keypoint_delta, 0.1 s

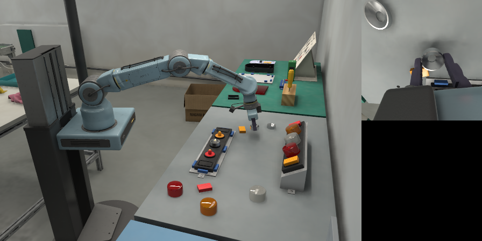R 322 669 1361, 20 98 -2, -12 0 -99, 40. Base. Camera 719, -2 42 91, 100 4 0

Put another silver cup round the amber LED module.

R467486491500501493497501503 B500500500
